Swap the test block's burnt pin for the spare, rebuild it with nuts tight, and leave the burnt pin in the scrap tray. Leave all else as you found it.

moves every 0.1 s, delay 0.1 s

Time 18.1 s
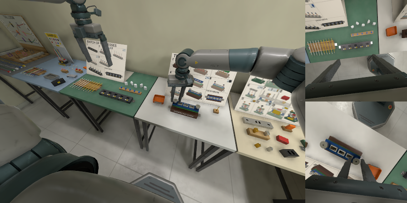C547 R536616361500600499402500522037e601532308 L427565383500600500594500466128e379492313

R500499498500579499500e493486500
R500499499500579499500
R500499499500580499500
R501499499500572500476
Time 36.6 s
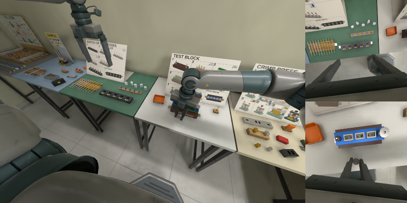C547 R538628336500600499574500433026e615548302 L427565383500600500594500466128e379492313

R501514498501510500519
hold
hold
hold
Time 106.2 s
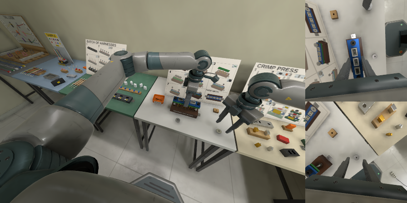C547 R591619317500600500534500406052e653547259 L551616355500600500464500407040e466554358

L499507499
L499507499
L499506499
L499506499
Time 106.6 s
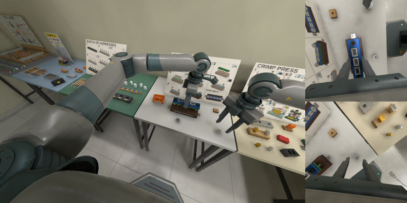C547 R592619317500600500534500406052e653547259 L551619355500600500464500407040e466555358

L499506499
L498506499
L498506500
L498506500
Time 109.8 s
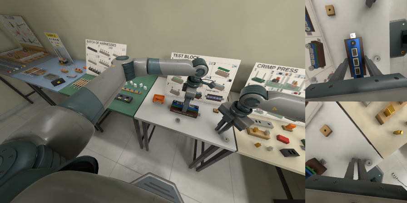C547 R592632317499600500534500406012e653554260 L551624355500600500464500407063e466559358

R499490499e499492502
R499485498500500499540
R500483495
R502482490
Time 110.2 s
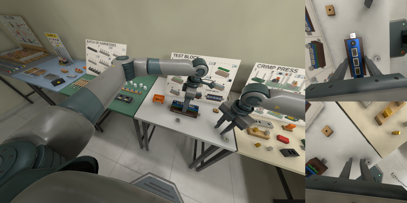C547 R591628317500600500534500406052e653551259 L551624355500600500464500407063e466559358

R506484482500500500500
R508486476
R509490473
R508492474
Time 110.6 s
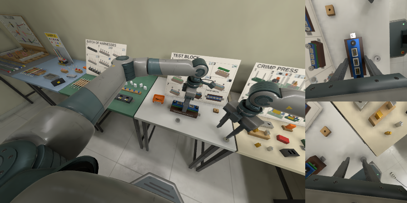C547 R594624311500600500534500406052e656549253 L551624355500600500464500407063e466559358

R507494479
R504496485
hold
hold
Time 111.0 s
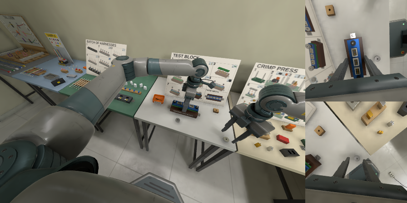C547 R596623306500600500534500406052e658549248 L551624355500600500464500407063e466559358

R500498498
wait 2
R499499499
R499500499500500500493
R499502499
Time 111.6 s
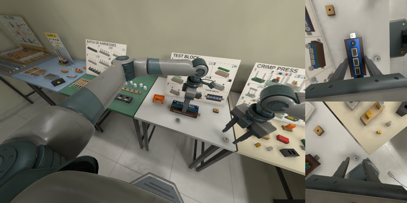C547 R596623305500600500534500406046e658549248 L551624355500600500464500407063e466559358

R499506499
R499512499
R499517499
R498519499
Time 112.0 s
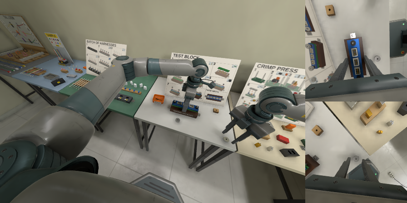C547 R596626305500600500534500406045e658551248 L551624355500600500464500407063e466559358

R498518500
R498514500
R499510500
hold
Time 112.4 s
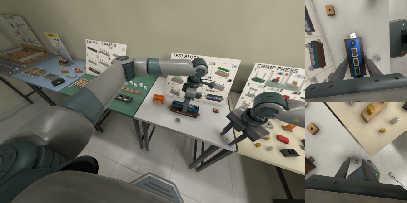C547 R596631305500600500534500406045e658554248 L551624355500600500464500407063e466559358

hold
R499500499
R499500499500500500467
hold
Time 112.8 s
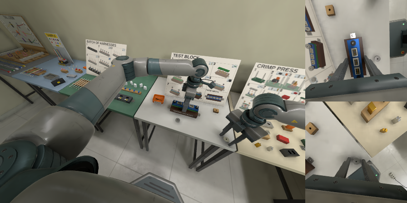C547 R596632305500600500534500406040e658554248 L551624355500600500464500407063e466559358

hold
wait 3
R499493500500496500500 L499496499
R499487500500490500500 L499491499
R498474500500481500500e499484502 L499483499e500497500
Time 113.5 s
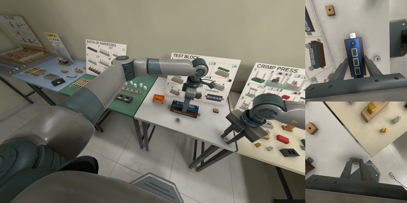C547 R596631305499600500536500407027e658553248 L551624355500600500464500407063e466558358

R497464502500472500500 L498475499e500484501
R493458508500465500500e496476510 L493469500e497481501
R488459515500461500500 L488464502
R481464527500459500500 L476464504
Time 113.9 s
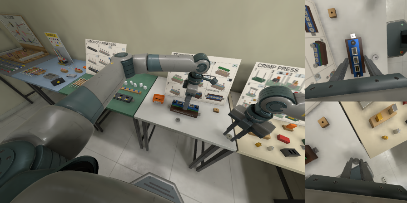C547 R595621307499600500561500420027e657546250 L550616355500600500464500407063e465552359

R474472537500458499500 L464467506
R467479548500457500500 L449470508
R462484555501457500500 L439472510
R459487560501457500500e462492561 L430474511
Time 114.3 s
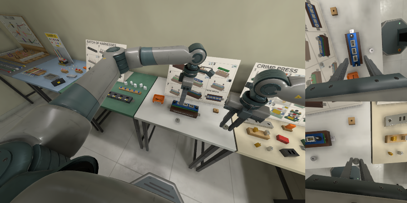C547 R588613318500600499589500454027e650544265 L540607357500600500464500407063e453549360

R458489561501458500500 L426476511e430487499
R458490561501459500500 L424476511e430490496
R460491558501461500500 L424476511e428489492
R465493550502466500500 L424476511
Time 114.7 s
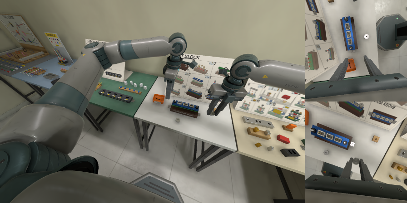C547 R576610336500600499600500497027e637541282 L518599361501600500464500407063e431545359

R473497539502473500500 L424477511
R482501526502482500500 L425477511
R490504514501489500500 L427478511
R496505506 L435480510
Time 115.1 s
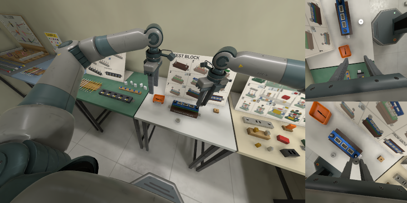C547 R568609348500600500597500525027e630542290 L495593365501600500464500407063e410543354

R499504502 L445483508e453490480
L459486506e465486483
L472490503e476485487
L484494501
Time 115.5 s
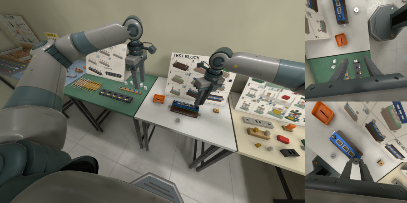C547 R567611350500600500596500528027e629542291 L479588368501600500464500407063e397539348

hold
hold
hold
hold
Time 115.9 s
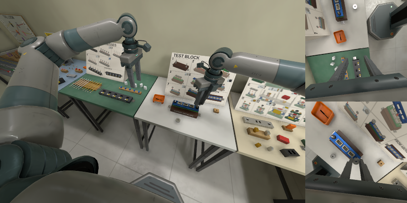C547 R567611350500600500596500528027e629542291 L476587368500600500464500407063e396538347

hold
hold
R501499498 L501498499
L502498498
R502499497
R501499498 L502499498
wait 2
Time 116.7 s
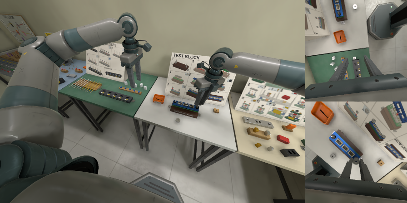C547 R567611349500600500596500528027e629542291 L476587368500600500464500407063e396538347

hold
R500500499 L500499499
R501502498
R501504498
R501506498
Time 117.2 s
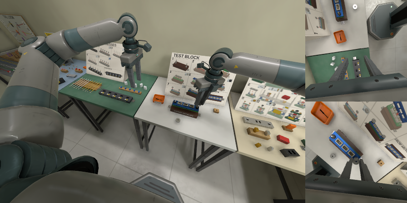C547 R568611349500600500596500528027e630543291 L476587368500600500464500407063e396538347

R500507499
R500507499
R500506499
R500504499
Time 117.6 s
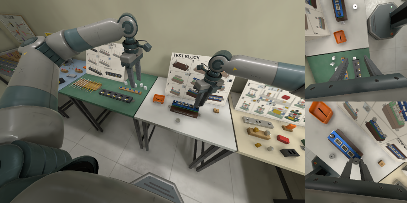C547 R568614349500600500596500528027e630544291 L476587368500600500464500407063e396538347

hold
hold
hold
R500500499500523500500
R500500499500546500500
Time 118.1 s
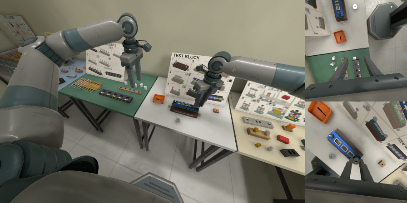C547 R568614349500600500596500528027e630544291 L476587368500600500464500407063e396538347

R500500499500566500500
R500500499500575500500
R501500499500578500500e500498500
R501500499500579500500
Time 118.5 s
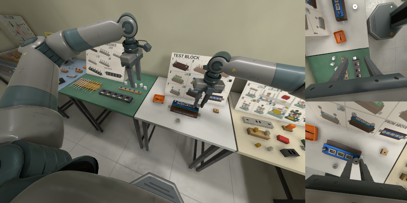C547 R567614349500600500593500464027e630544291 L476587368500600500464500407063e396538348

R501500499500579500500
R501500499500580499500
R501500499500580499500e498495501
R501500498500580499500
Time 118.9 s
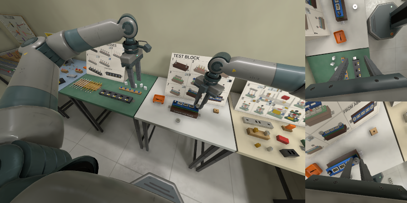C547 R568615349500600500536500407027e630544291 L476588368500600500464500407063e396538348

R501500498500579499500
R501500498500579499500
R501500498500579500500
R501500498500580500500e498494501
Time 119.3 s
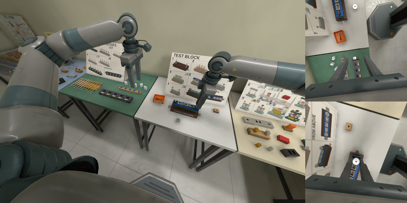C547 R568614349500600500455500411027e629541291 L476587368500600500464500407063e396538347

R501500498500580500500
R501500498500580500500
R501500498500579500500
R501500498499579500500
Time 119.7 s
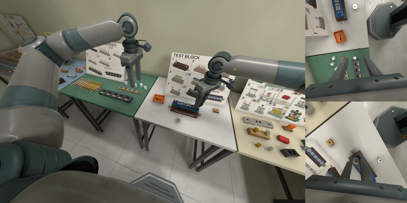C547 R568614349500600500403500474027e629539291 L476587368500600500464500407063e396538347

R501500498499579500500
R500500498499580500500e497494502
R500500498500580500500
R500500498500580500500
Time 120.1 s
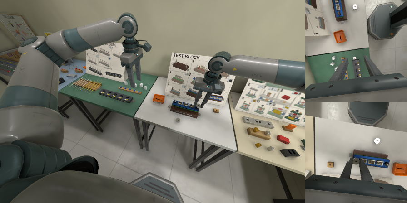C547 R568615349500600500416500554027e629538291 L476587368500600500464500407063e396538347

R500500498500579500500
R500500498499572500500
R500500498499533500500
R500500498500488500510
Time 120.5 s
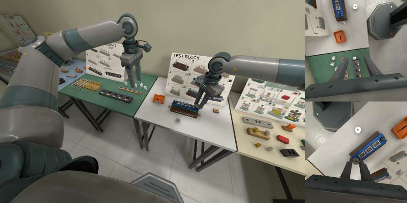C547 R568615349500600500472500596027e629537291 L476587368500600500464500407063e396538347

R500500498500450500500e498503502
R500500498500431500500
R501498499500424500500
R500498499500421500500
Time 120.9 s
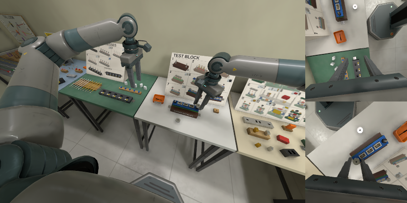C547 R567615349500600500441500580037e629537291 L476587368500600500464500407063e396538347

R501499499500421500500
R500499499500421500500
R501499499500421500500
R500499499500420500500e500505501
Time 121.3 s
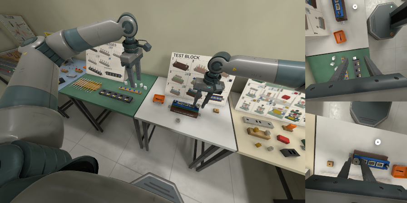C547 R567614349500600500401500510037e629539291 L476587368500600500464500407063e396538347

R500500499500420500500
R500499499500420501500
R500499499500421501500
R501499499500421501500
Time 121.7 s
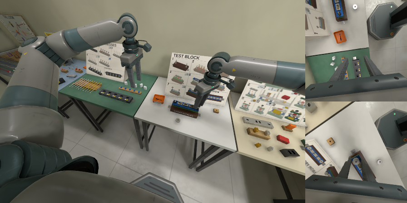C547 R567615349500600500426500433037e629541291 L476587368500600500464500407063e396538347

R501499499500421500500
R501499499500421500500e499503501
R500499499500421500500
R500499499500420500500
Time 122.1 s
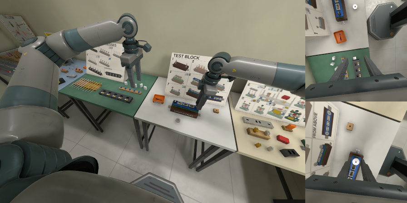C547 R568615349500600500500500400037e630542291 L476587368500600500464500407063e396538347

R500499499500420500500
R500499499500420500500
R500499499500421500500
R500499499500421500500e499502501
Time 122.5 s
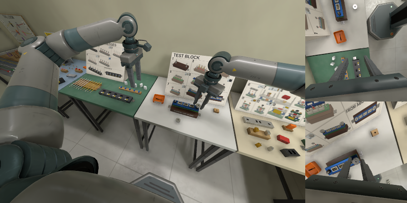C547 R568614349500600500574500433037e630544291 L476587368500600500464500407063e396538347

R500499498500421500500
R500499498500428500476
R500499498500467500500
R501499499500512500500
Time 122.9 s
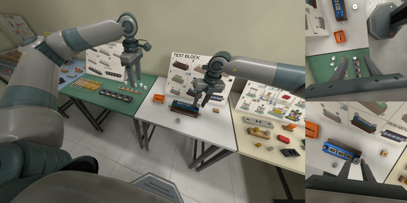C547 R568614349500600500600500507026e630544291 L476587368500600500464500407063e396538347

R500499499500550500500
R500499499500569500500
R501499499500576500500e499497501
R501499499500578500500
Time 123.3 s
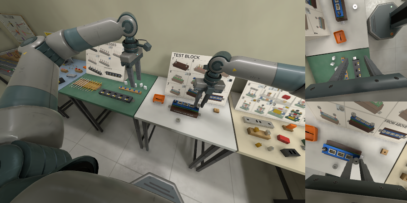C547 R567614349500600500593500464026e630544291 L476586368500600500464500407063e396538347

R501499499500579500500
R501499499500580500500
R501499499500580500500e498494501
R501499499500580500500
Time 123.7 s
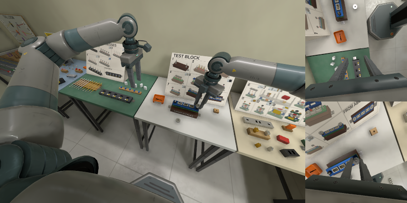C547 R567615349500600500536500407025e630543291 L476587368500600500464500407063e396538347

R501499498500579499500
R501499498500579499500
R501499498500579499500
R501499498500580500500
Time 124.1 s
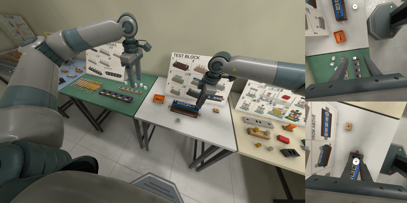C547 R567614349500600500455500411025e629541291 L476587368500600500464500407063e396538347

R501499498500580500500
R501499498500580500500e497494502
R501499498499579499500
R501499498499579500500
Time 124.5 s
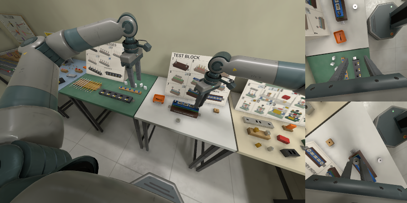C547 R568615349500600500403500474025e629540291 L476587368500600500464500407063e396538347

R501499498500579500500
R500499498500580500500
R500499498500580500500e497495502
R500499498499580500500
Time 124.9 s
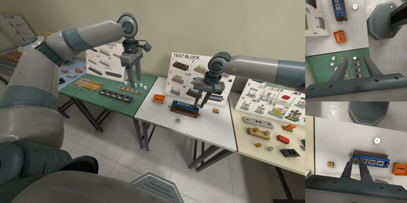C547 R568615349500600500416500554025e629538291 L476587368500600500464500407063e396538347

R500499498500579500500
R500499498499575500500
R500499498499556500500e498495501
R500499498499534500500
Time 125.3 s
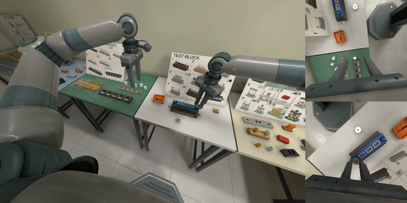C547 R568615349500600500482500598025e629537291 L476587368500600500464500407063e396538347

hold
hold
hold
hold
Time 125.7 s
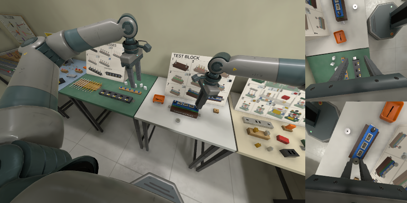C547 R568615349500600500502500600025e629536291 L476587368500600500464500407063e396538347

R500499498500477500512
R500499498500453500500
R500499499500433500500
R501500499500425500500
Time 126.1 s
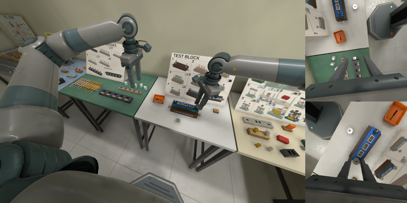C547 R567615349500600500476500597037e629537291 L476587368500600500464500407063e396538347

R501500499500422500500e499507502
R501499499500421500500
R500499499500421500500
R500499499500421500500
